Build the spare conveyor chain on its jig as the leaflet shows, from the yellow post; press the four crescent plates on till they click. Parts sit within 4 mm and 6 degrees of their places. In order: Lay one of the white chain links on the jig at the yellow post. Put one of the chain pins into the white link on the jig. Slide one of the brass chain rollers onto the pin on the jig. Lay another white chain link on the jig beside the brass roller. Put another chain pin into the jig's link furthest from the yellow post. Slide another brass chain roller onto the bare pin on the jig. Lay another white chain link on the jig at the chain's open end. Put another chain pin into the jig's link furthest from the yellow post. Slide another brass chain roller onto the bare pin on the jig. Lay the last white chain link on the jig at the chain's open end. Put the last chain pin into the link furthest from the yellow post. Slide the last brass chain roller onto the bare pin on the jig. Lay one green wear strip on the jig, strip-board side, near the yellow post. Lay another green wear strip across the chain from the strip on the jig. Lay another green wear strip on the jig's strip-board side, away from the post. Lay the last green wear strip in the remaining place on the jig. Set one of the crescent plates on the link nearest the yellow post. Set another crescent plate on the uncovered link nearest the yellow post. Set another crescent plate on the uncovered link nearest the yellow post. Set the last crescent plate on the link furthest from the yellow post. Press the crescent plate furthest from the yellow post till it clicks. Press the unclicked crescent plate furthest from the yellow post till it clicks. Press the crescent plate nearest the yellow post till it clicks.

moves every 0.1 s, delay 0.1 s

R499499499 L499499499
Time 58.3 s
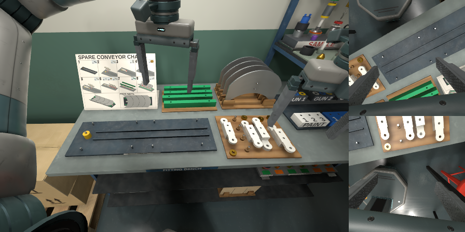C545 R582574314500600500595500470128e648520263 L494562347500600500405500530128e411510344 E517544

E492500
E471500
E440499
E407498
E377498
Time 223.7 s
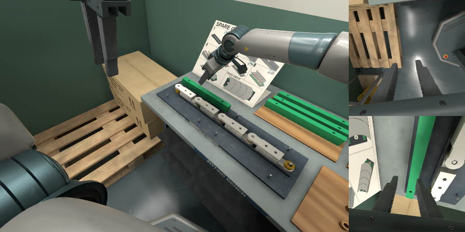C548 R538603404484587547424519438040e599531303 L461544327479598505568519429039e391485322 E526548

R578491455505498489500e558476456
R579498455501496492494e558487454
R579501455499495494500e557493451
R579502455498494495500e555499449
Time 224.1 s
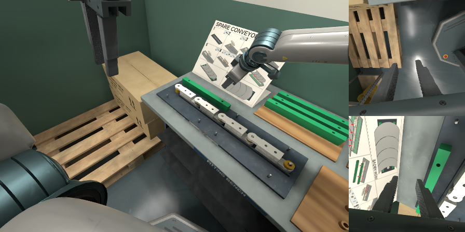C548 R563599390497583555428537441034e618519289 L461543327479598505568519429039e391485322 E526548

R579501455498494496500e552501446
R579503457496495498500
R579507462494498502500
R579513469491501507500
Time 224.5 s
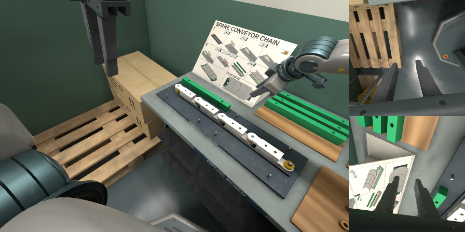C548 R590599375497585553435539435034e637519271 L460543328479598505568519429039e390485322 E526548

R573520477489503514500
R564523485489504519500
R550522491491504521500
R536518494493503520500
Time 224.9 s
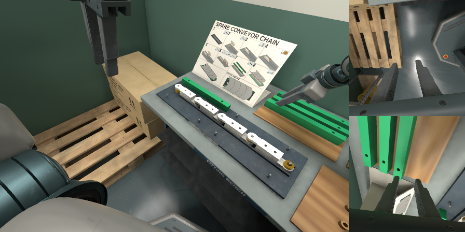C548 R615605367487589544429522433034e648529257 L461543328479598505568519429039e390485322 E526548

R525513496496502516500
R516509497497502512500
R509505498499501507500
hold
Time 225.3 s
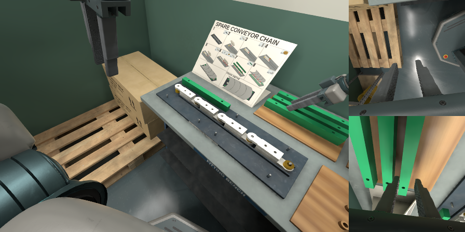C548 R625611365470587538425503434034e651540255 L460543328478598505568519429039e390485322 E526548

hold
hold
hold
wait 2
R499499501
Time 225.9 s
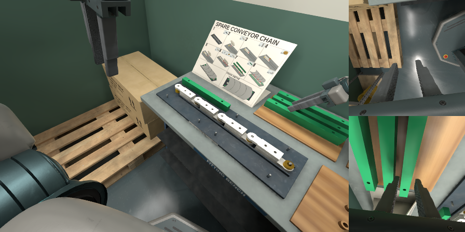C548 R626612365467587538424500435034e651541255 L460543328478598505568519429039e390485322 E526548

hold
hold
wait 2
R499504499
R499510498
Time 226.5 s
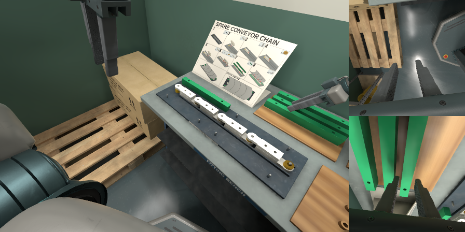C548 R626612366467587538424500435034e651541255 L460543328478598505568519429039e390485322 E526548

R500518498e499507504
R500522499
R500521499
R499518499
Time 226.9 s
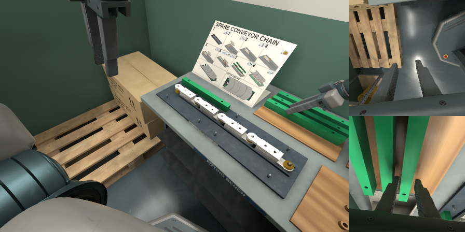C548 R626617365467587538424500435034e651543256 L461544328478598505568519429039e390485322 E526548

R500510499500500500500
hold
hold
R499499499
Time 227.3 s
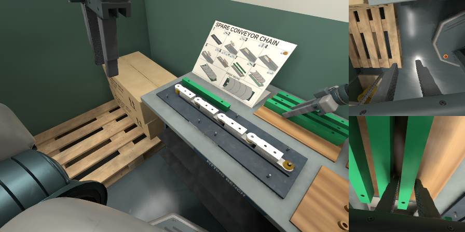C548 R626622365467587538424500435034e651546256 L460544328478598505568519429039e390485322 E526548

hold
hold
R499499499500500500466
hold
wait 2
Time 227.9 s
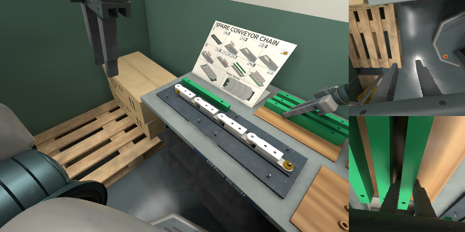C548 R626622365467587538424500435025e651546256 L460544328478598505568519429039e390485322 E526548

R499496499
R499489498
R495480492499499499500
R488470481497498498500
R477464472496497497500
R464461470495497496500
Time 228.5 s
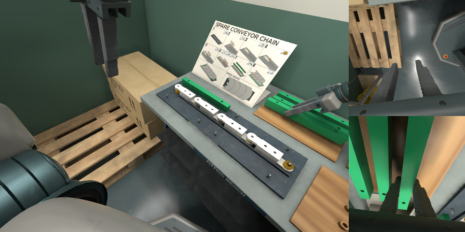C548 R625617363467587537425500434025e651543254 L460544327478597505568519429039e390485322 E526548

R451463477496497496500
R441469490497497496500e487467514
R435476503
R433483514
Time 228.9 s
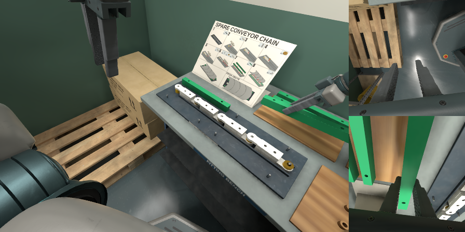C548 R611605356471590532427500432025e651532252 L460544328478597505568519429039e390485322 E526548

R432488520
R432491523500500502500
R431494523e470492541
R431495522501501503500e468493541
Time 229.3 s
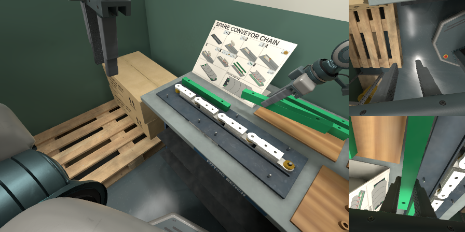C548 R588601361471591531427500431025e643525264 L461543328478597505568519429039e390485322 E526548

R431496521502501503500e466491539
R431495520
R431496518502501502500
R431495517502502501500
